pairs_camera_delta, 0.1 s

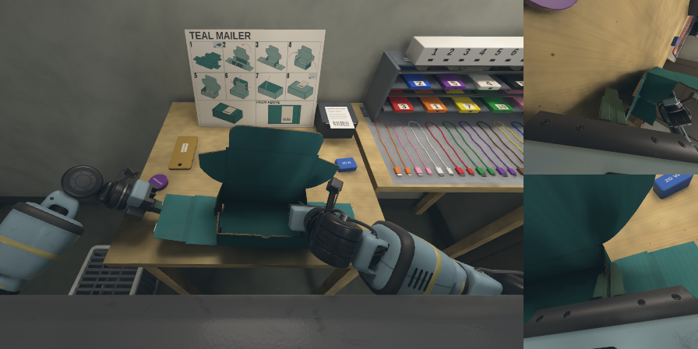R 107 83 588, -9 -13 99, 99 9 11, 2. L -220 101 584, 77 39 51, 64 -48 -60, 0. Base. Head 0 52. Camera 1381, 0 -62 -78

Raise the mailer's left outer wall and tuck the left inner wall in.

R: position x=+0 y=+6 z=+8 rotation rx=+1.5 ry=+2.3 rz=-1.9 grip=-2 | L: position x=+30 y=-2 z=+1 rotation rx=+0.0 ry=+1.2 rz=-0.9 | base forward=+0 left=+0 turn_left=+0.0 | head pan=+0.2 tilt=+0.0
